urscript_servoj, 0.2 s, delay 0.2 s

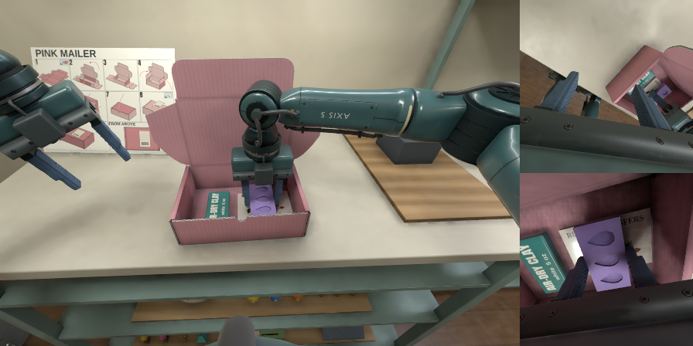R joints 97 21 -93 95 -83 89 -106, 448 -40 898, 0 -1 -100, -1 -100 1, 52. L joints 93 60 -65 110 -76 99 -97, 424 234 1020, 13 -25 -96, 47 -84 28, 75. Torso joints 298. Base. Camera 115 -7 1237, 78 -7 -63, -8 -100 0
servoj([1.6989, 0.3634, -1.6271, 1.6509, -1.4494, 1.5575, -1.8515]) # right
rq_move(134) # right
servoj([1.6201, 1.0542, -1.1375, 1.9257, -1.3181, 1.7237, -1.6994]) # left
rq_move(81) # left
set_torso([0.298])
set_base([0.000, 0.000, 0.0000])

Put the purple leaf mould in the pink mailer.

servoj([1.6802, 0.3651, -1.6413, 1.6616, -1.4776, 1.5357, -1.8441]) # right
rq_move(92) # right
set_base([0.000, 0.000, -0.0001])
